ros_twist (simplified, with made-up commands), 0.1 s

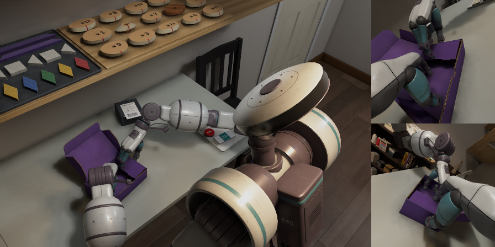R 645 41 864, -2 29 -96, -10 95 29, 39, tips 21 16 153, 21 96 154, 9 55 92. L 623 153 822, 2 -1 -100, -76 65 -2, 49, tips 24 -12 152, 21 -108 155, 9 -54 93. Base. Camera -151 662 2087, 45 -56 -69, -73 -67 7

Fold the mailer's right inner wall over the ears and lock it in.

right_twist: {linear: {x: 0.005, y: -0.018, z: 0.064}, angular: {x: 1.01, y: 0.10, z: 0.00}}
right_gripper: {position: 0.038}
right_thumb: {thumb_x: 0.002, thumb_y: -0.013, thumb_z: -0.002}
right_index: {index_x: 0.000, index_y: 0.000, index_z: 0.000}
right_middle: {middle_x: 0.000, middle_y: 0.000, middle_z: 0.000}
left_twist: {linear: {x: 0.000, y: 0.000, z: 0.000}, angular: {x: 0.00, y: 0.00, z: 0.00}}
left_gripper: {position: 0.049}
left_thumb: {thumb_x: 0.000, thumb_y: 0.000, thumb_z: 0.000}
left_index: {index_x: 0.000, index_y: 0.000, index_z: 0.000}
left_middle: {middle_x: 0.000, middle_y: 0.000, middle_z: 0.000}
cmd_vel: {linear: {x: 0.000, y: 0.000}, angular: {z: 0.00}}
